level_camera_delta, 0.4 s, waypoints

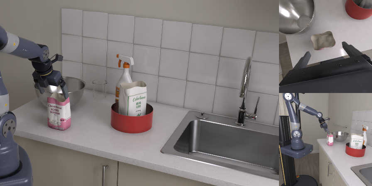R -332 584 1549, 17 89 43, 93 0 -37, 110. Camera 762, 2 34 94, 100 -6 0

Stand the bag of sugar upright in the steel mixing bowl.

R512578541500500500500
